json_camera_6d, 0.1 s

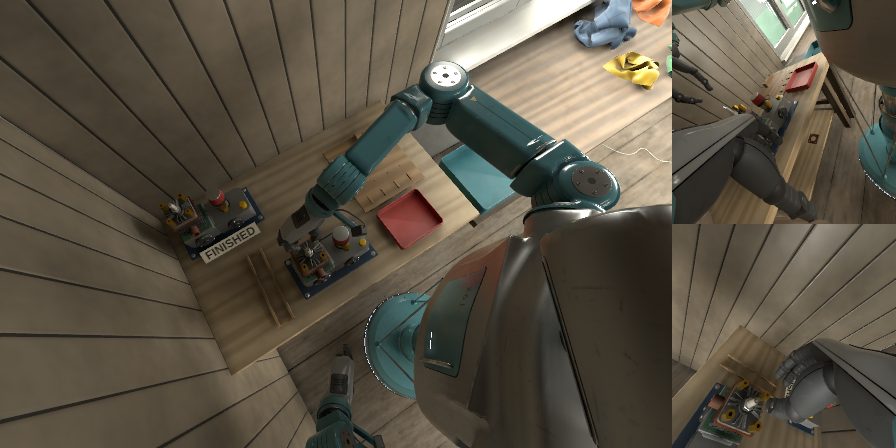R -73 39 726, 5 34 94, -94 34 -8, 28, tips 15 25 125, 24 68 125, 6 68 125. L 19 349 745, 3 35 94, -5 94 -35, 64, tips 15 7 124, 15 -100 125, 7 -44 75. Base. Camera 993, -3 -35 -94
{"right": {"position": [-0.073, 0.039, 0.726], "rotation": [0.349, 0.873, -0.340, -0.936, 0.345, -0.077], "gripper": 0.028, "thumb": [0.015, 0.025, 0.125], "index": [0.024, 0.068, 0.125], "middle": [0.006, 0.068, 0.125]}, "left": {"position": [0.019, 0.349, 0.745], "rotation": [0.998, 0.040, -0.046, -0.053, 0.937, -0.346], "gripper": 0.064, "thumb": [0.015, 0.007, 0.124], "index": [0.015, -0.100, 0.125], "middle": [0.007, -0.044, 0.075]}, "base": [0.000, 0.000, 0.000]}

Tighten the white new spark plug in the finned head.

{"right": {"position": [-0.073, 0.037, 0.719], "rotation": [0.349, 0.873, -0.340, -0.936, 0.345, -0.075], "gripper": 0.028, "thumb": [0.015, 0.025, 0.125], "index": [0.024, 0.068, 0.125], "middle": [0.006, 0.069, 0.125]}, "left": {"position": [0.019, 0.349, 0.744], "rotation": [0.998, 0.040, -0.046, -0.053, 0.937, -0.346], "gripper": 0.065, "thumb": [0.015, 0.007, 0.124], "index": [0.015, -0.101, 0.125], "middle": [0.007, -0.044, 0.075]}, "base": [0.000, 0.000, 0.000]}
